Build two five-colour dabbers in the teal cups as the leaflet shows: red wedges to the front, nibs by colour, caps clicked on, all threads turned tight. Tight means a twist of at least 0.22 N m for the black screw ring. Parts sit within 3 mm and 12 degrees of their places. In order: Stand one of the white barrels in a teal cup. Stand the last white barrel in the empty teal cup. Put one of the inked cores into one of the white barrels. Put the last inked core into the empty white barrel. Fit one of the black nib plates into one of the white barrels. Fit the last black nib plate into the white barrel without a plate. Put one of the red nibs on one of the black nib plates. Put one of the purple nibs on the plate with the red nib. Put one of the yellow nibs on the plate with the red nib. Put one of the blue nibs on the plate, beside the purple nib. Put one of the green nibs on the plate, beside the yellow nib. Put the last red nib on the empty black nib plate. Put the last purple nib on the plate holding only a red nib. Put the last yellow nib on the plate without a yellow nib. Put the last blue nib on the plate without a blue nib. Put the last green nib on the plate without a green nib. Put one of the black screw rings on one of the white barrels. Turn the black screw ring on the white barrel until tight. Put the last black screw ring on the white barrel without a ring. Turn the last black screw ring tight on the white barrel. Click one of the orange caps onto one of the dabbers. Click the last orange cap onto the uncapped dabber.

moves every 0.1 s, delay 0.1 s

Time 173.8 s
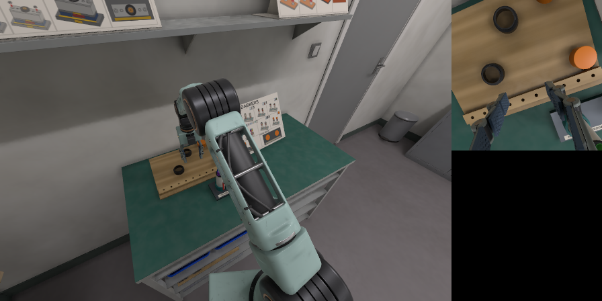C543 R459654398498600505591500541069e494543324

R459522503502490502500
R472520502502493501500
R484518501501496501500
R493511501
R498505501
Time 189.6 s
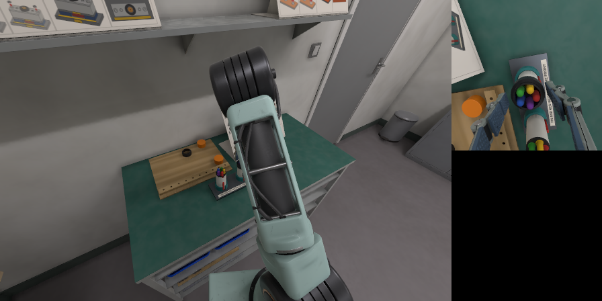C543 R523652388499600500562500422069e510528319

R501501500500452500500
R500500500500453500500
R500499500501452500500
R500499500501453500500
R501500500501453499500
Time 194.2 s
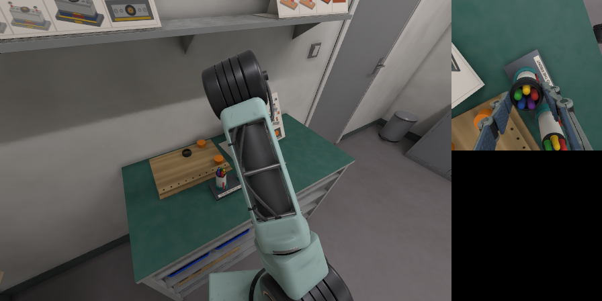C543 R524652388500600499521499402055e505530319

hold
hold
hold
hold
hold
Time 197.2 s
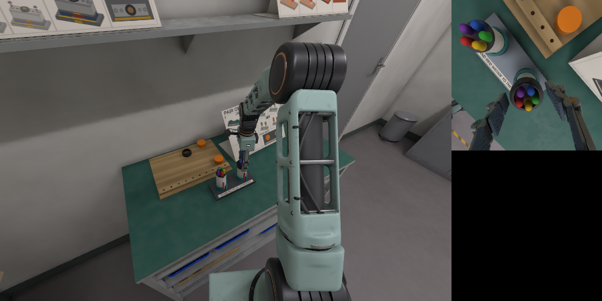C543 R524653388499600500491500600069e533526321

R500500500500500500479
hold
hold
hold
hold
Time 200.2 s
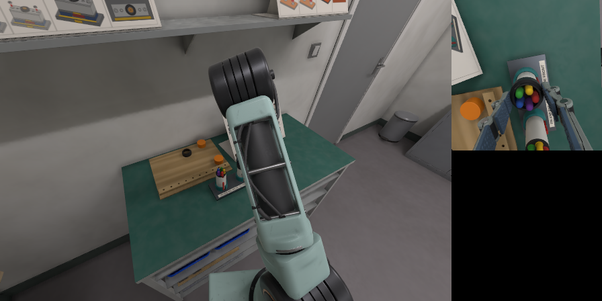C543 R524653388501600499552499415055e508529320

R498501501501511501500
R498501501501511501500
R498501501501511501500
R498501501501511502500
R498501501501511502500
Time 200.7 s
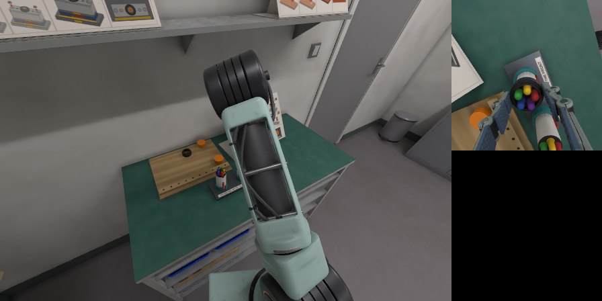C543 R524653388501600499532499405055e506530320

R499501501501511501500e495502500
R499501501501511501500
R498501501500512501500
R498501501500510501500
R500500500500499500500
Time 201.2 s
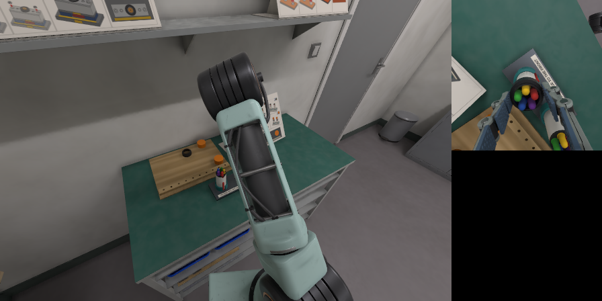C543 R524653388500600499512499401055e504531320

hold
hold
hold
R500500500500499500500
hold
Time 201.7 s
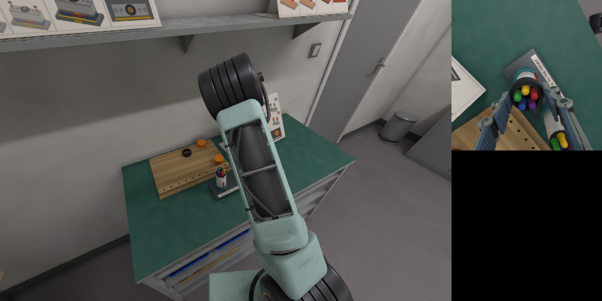C543 R524653388500600499515499401055e505531320

R500500500501496500500
R500500500501492500500
R500500500501491500500
R500500501501492500500
hold
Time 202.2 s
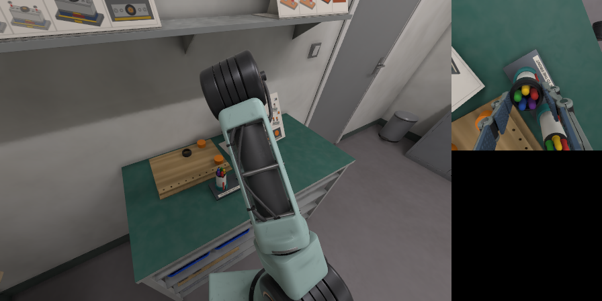C543 R524653388500600500525500403055e505530319

R500500501500498500500
hold
R500500500501500500500
R500500500
hold
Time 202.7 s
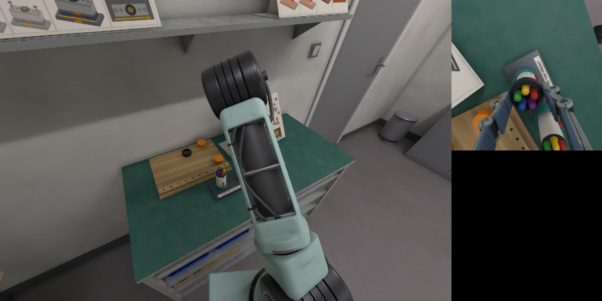C543 R524653388500600500528500404055e506530320

R500500501500500500514
hold
hold
hold
R500499500
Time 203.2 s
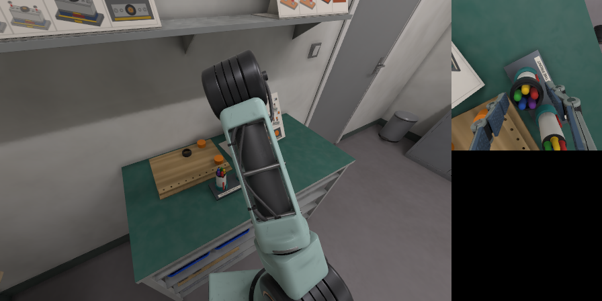C543 R524653388500600500528500404069e506530320

R500491500
R500482500
R499478499
R498479501500498500500
R490485506501493498500
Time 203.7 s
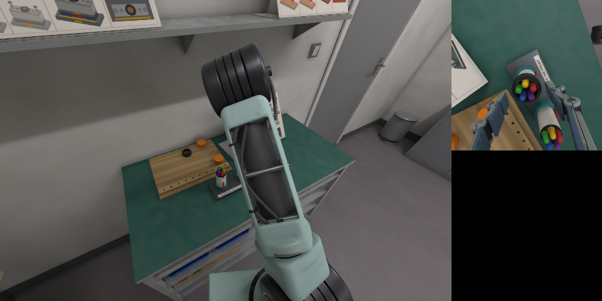C543 R524645388500600500528500404069e506527317

R479492512501487496500
R466499518502479495500
R458503524504473494500
R453506527505469494500
R450508529506468494500
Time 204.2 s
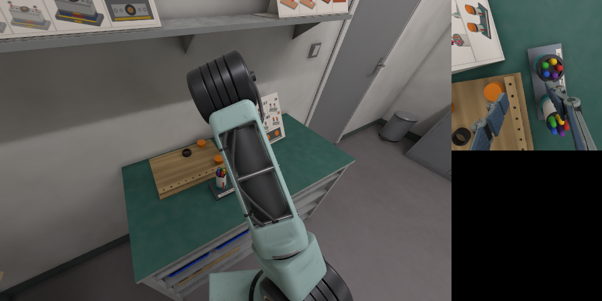C543 R508643397507600506561500420069e501529316

R449511529507467494500
R449512528507467495500
R449512529508467497500
R449513530509467498500
R449515530509467499500
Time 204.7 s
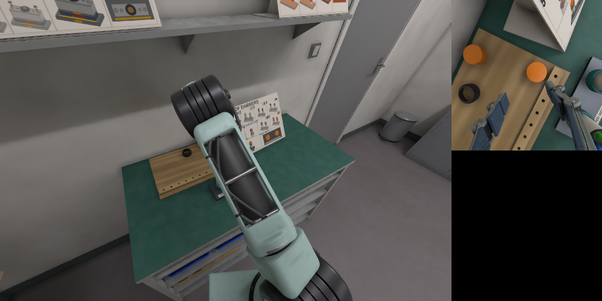C543 R480649413508597522596499471069e492540320

R449517530509468500500
R451518530509468501500
R452520529509468502500
R460520525508473503500
R468520520506479503500
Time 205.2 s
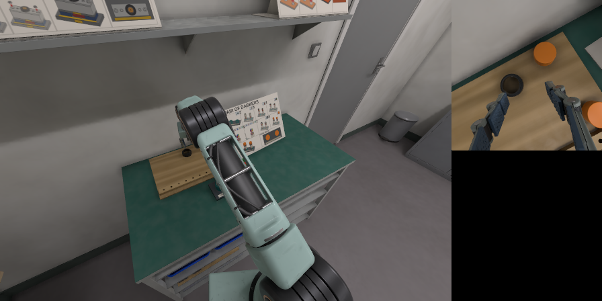C543 R454659429490593536596499530069e490554329

R479518513504486503500
R488516508503492502500
R495509504
R499503501501499501500
hold
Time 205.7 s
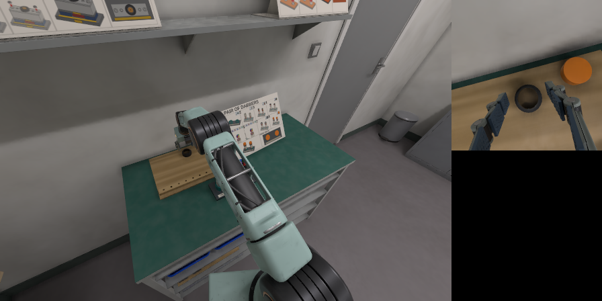C543 R445667434481591538588499547069e492565335

R501500500
R500501500
R500507499
R499513497499500501500
R499517497
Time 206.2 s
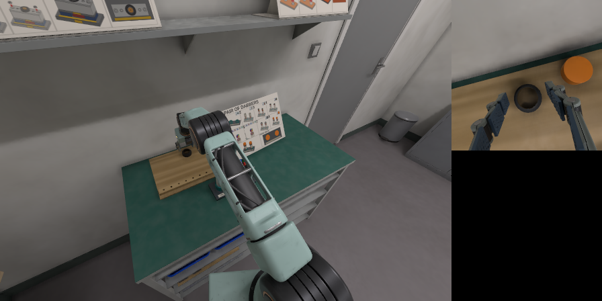C543 R445669433480591538588500547069e492566335

R500517499
R500516500
R500513500
R500507500
hold
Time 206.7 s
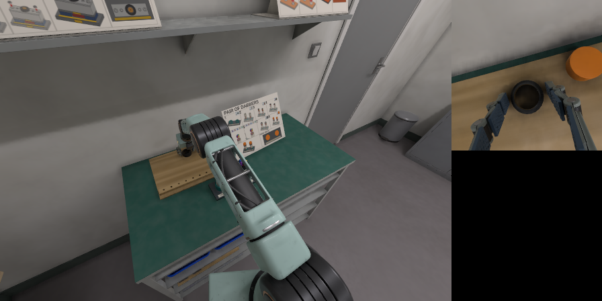C543 R445677433480591537588501547069e492570337

hold
R500500500500501500480
hold
hold
hold
hold
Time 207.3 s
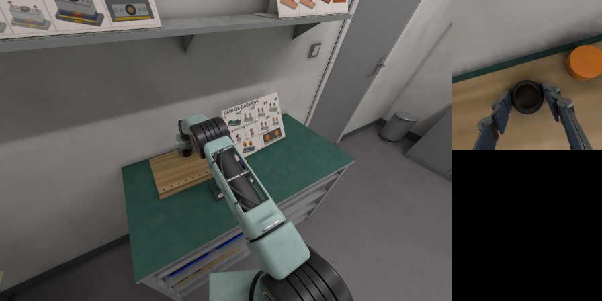C543 R445677433480591537589501546056e492571337

hold
hold
R501493499500499500490
R502485497500498500500
R509478491500495500500
R518477483500490499500
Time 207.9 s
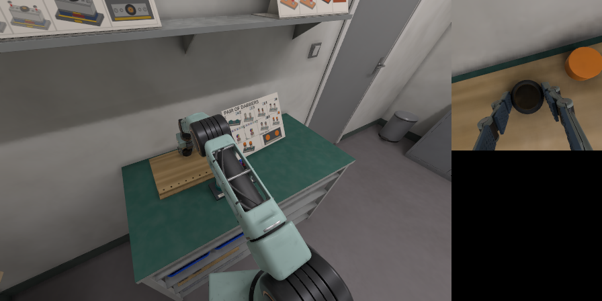C543 R445674432479590537588501547055e493568336

R528474473500484500500
R533472465499479500500
R538471460499476500500
R539473459499475499500e556462490
R539474459499475499500
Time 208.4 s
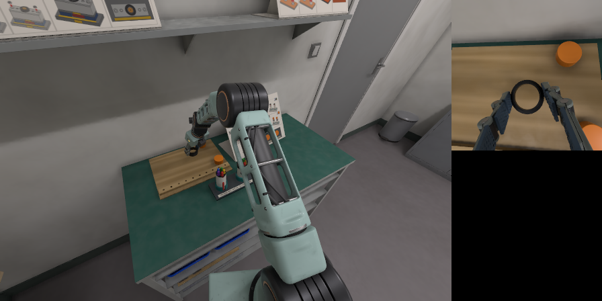C543 R460660417469590530570499572055e513543333

R539475458498474499500
R540476457498474500500
R540477458498475500500
R540477458499475500500
R538479460499475500500
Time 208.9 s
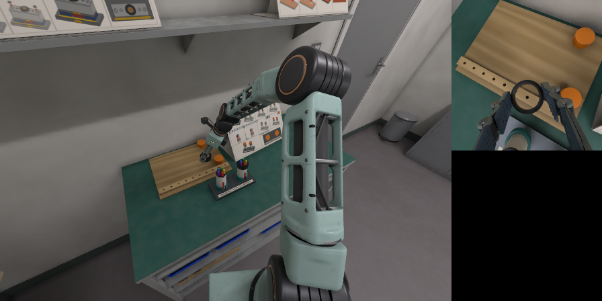C543 R481646394460591513530499595055e541528323

R534483465499478500500
R529487470499482500500
R521492478499486500500
R514497485498490500500
R508500492
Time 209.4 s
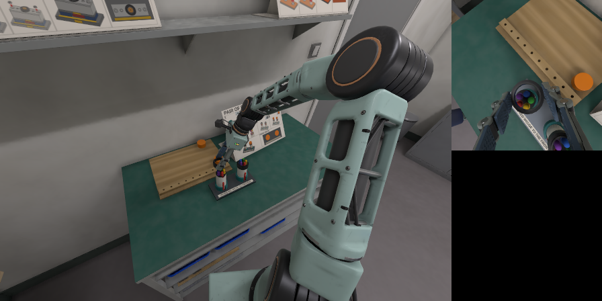C543 R497638377458591499494499600055e555522313

hold
R500500500500500500500
hold
hold
R499502500
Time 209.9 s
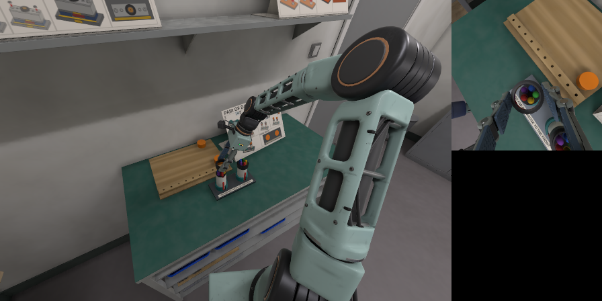C543 R499638374458591495489500599055e557522312

R498504500
R498505500
R498505500500500501500
R498505500
R499506500
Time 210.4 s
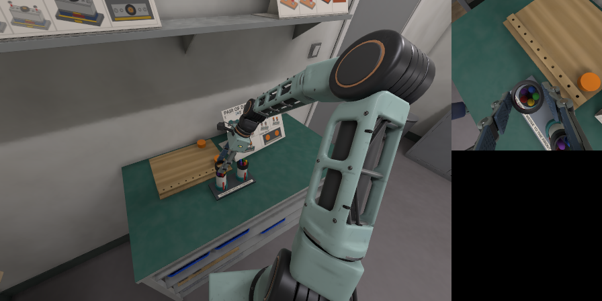C543 R498640374457590495490500599055e557523313

R499506500
R500506500
R500505500
R500506500
R500506500
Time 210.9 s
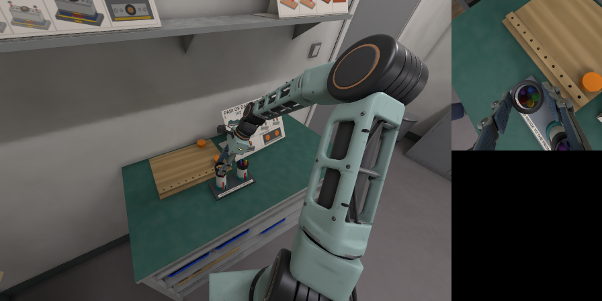C543 R498643374457590495490500599055e557525315

R500505500
R500505500
R500506500
R500506500
R501506501
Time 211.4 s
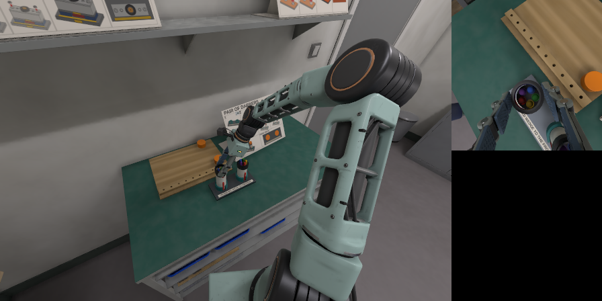C543 R498646374457590495490500599055e558526317

R501506501
R500505500
R500505500
R500506500
R500506500
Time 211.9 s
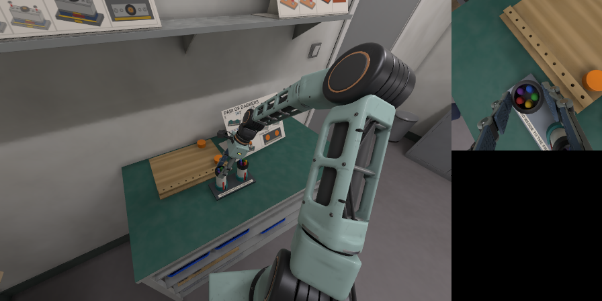C543 R498649374457590495489500599055e558528318

R500506500
R500506501
hold
hold
R501503501501507499500
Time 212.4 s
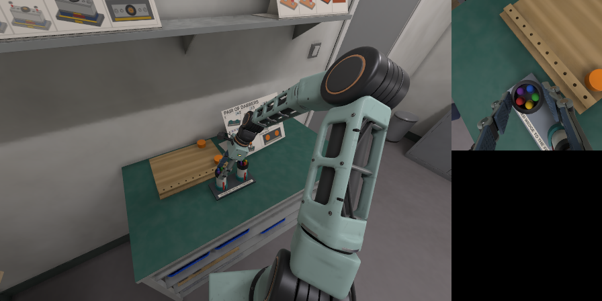C543 R498651374457590495489501599055e558529320

R501503501501515499500
R500503501501526499500
R500503501501536499500
R500503500501541499500
R500503500500541499500
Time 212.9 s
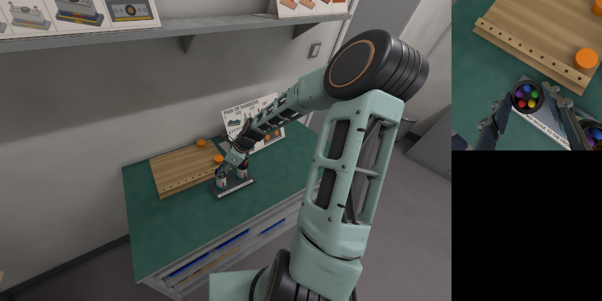C543 R497651374459590514533500594055e555523314

R500503500500540499500
R499503500500540500500
R499504500499535500500
R498504500499528500500
R498504500499526500500
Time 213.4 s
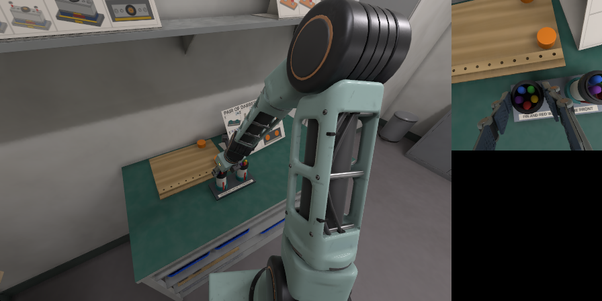C543 R497651374478590537585500552055e535514306

R498504499499524500500
R497504499499522500500
R497504499499522501500
R497505499499522501500
R496505499499522501500
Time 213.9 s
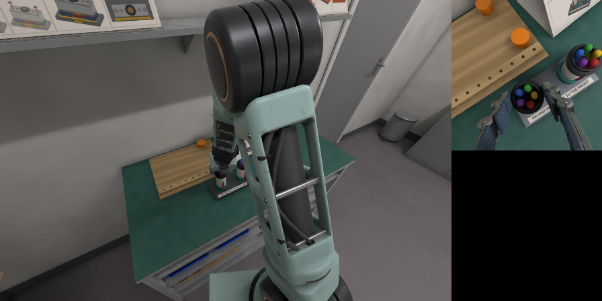C543 R497651374495590543599499512055e510513298

R495505499499523501500e449516482
R495505499499525501500e452519482
R495506499499529501500e451525482
R495506499500535502500e443537479
R494506499500539502500
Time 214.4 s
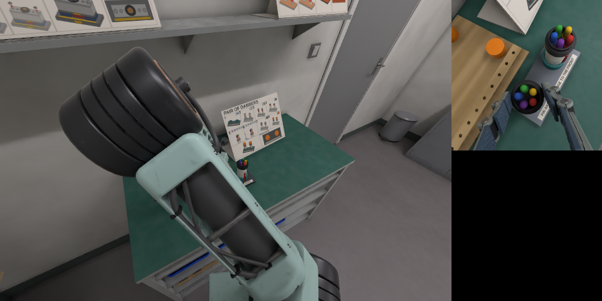C543 R497651374516591539594499465055e481523286

R494506500500540501500
R494507501500540501500
R494507501500541502500
R495507501500541502500
R495507501500541502500
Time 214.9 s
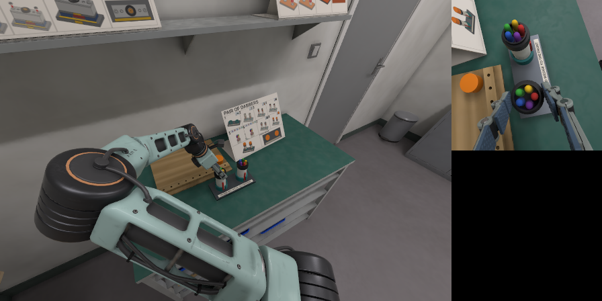C543 R496650374539590518544499410055e457549282

R495507501500535502500
R495507500500525502500e499520519
R496507500500515502513
hold
hold
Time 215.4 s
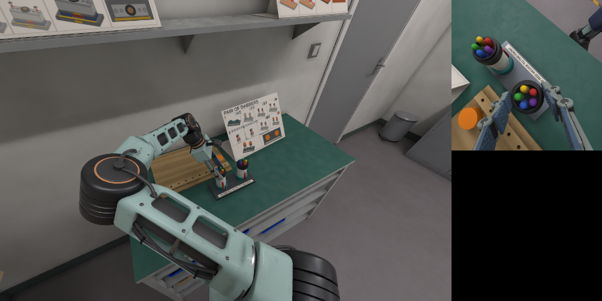C543 R496651375543590499497500400059e454561292

hold
hold
hold
R499500500500496501500
R500500499500488502500
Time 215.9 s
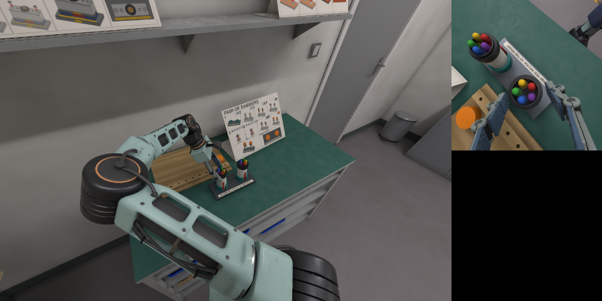C543 R496652374542591499498500400069e455562292

R501500499500476504500
R501500499499463506500
R501499499498454506500
R502499499497451506500
R502499500496452506500
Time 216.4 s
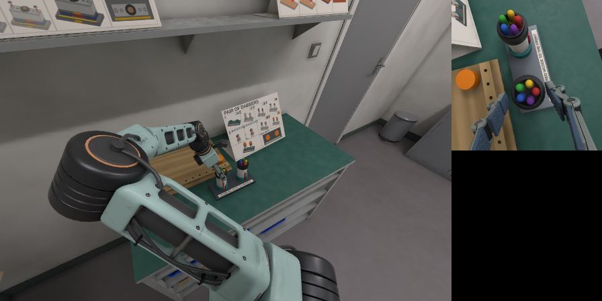C543 R496652374528594518556500417069e461545286

R502499501495451505500e552454519
R502499501494451503500
R501499501493451502500
R501498501493452501500
R501498501493452499500
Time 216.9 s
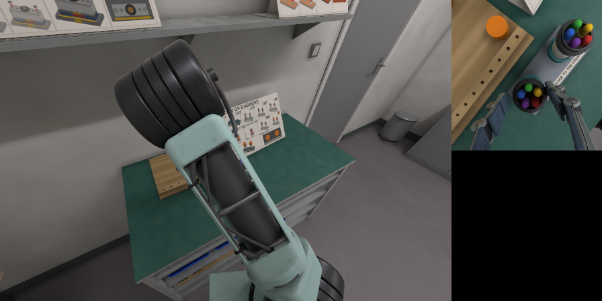C543 R497652374502598520600499493069e487523296

R501499501493451498500
R500500501493451497500
R500500501494451495500e509505516
R500501500495451494500
R500501500496452495500
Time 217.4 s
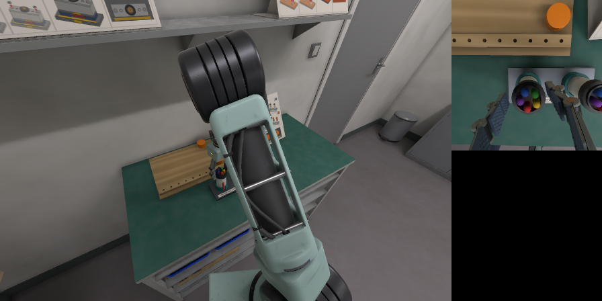C543 R497652374497600504565499576069e501522306

R500500500498453497500
R500500500500452498500
R500500500501452499500e511498503
R500500500501458500500
R500500500500470500500
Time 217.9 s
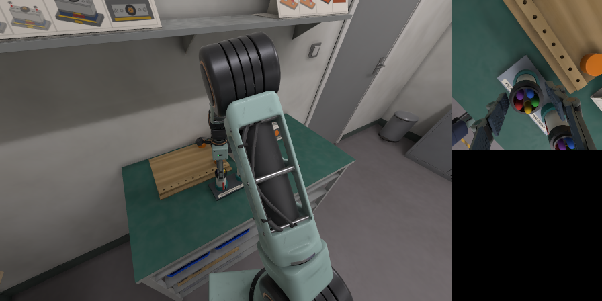C543 R497652374500600500482500598068e506522310

R501500500500483500500
R500500500500492500500
hold
hold
hold
R502499499500501500480
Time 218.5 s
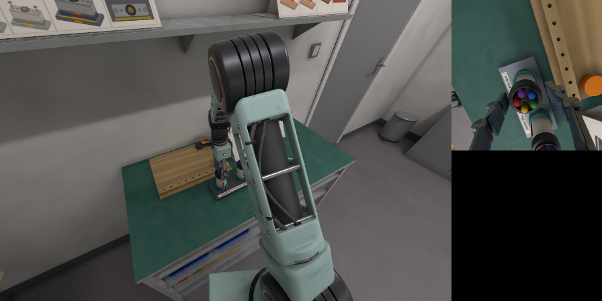C543 R497652374500600500460500591069e509522311

R503497499500503500500
R503498499500510500500
R501500500500518500500
R500500500500532500500
R500500500500544500500e485503495
